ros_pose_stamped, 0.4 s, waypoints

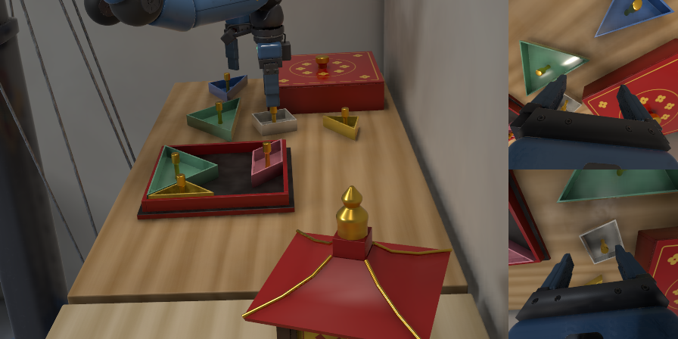R 438 150 87, 0 -1 -100, -9 100 -1, 78. L 380 320 124, 0 0 -100, 66 75 0, 94. Base. Camera 511 -1350 573, -7 91 -40, 100 5 -7
right_pose: {position: {x: 0.4379, y: 0.1500, z: 0.0869}, orientation: {x: -0.044, y: 0.999, z: -0.004, w: 0.001}}
right_gripper: {position: 0.0778}
left_pose: {position: {x: 0.3799, y: 0.3198, z: 0.1236}, orientation: {x: 0.351, y: 0.936, z: -0.002, w: 0.000}}
left_gripper: {position: 0.0940}
base: {forward: 0.0000, left: 0.0000, turn_left: 0.000}

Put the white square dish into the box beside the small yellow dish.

right_pose: {position: {x: 0.4385, y: 0.1732, z: 0.0783}, orientation: {x: -0.042, y: 0.999, z: -0.001, w: 0.001}}
left_pose: {position: {x: 0.3800, y: 0.3196, z: 0.1236}, orientation: {x: 0.344, y: 0.939, z: -0.001, w: -0.001}}
base: {forward: -0.0002, left: -0.0001, turn_left: 0.000}
